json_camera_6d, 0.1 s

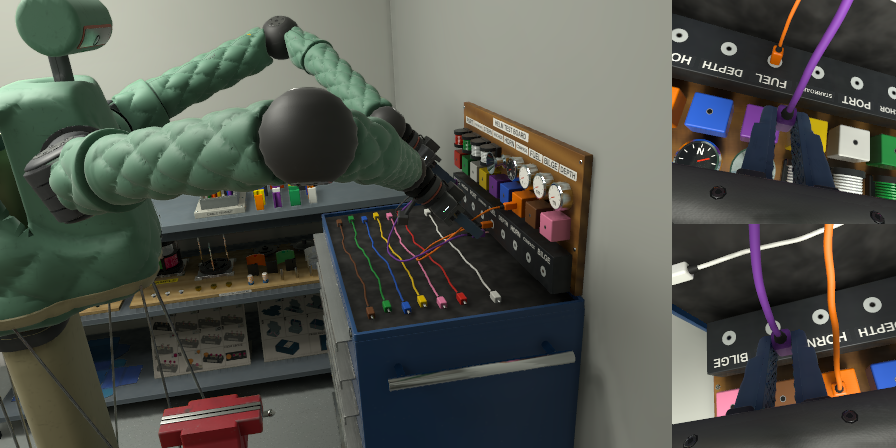R 297 13 1174, 76 59 27, -5 -35 93, 14. L 270 -107 1322, 75 56 36, -18 -35 92, 14. Camera 587, -10 -93 -37
{"right": {"position": [0.297, 0.013, 1.174], "rotation": [-0.649, 0.723, 0.236, -0.055, -0.353, 0.934], "gripper": 0.014}, "left": {"position": [0.270, -0.107, 1.322], "rotation": [-0.639, 0.752, 0.163, -0.176, -0.349, 0.920], "gripper": 0.014}}

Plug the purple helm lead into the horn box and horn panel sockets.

{"right": {"position": [0.328, 0.039, 1.198], "rotation": [-0.647, 0.736, 0.201, -0.116, -0.355, 0.928], "gripper": 0.000}, "left": {"position": [0.301, -0.096, 1.321], "rotation": [-0.646, 0.739, 0.192, -0.123, -0.349, 0.929], "gripper": 0.000}}
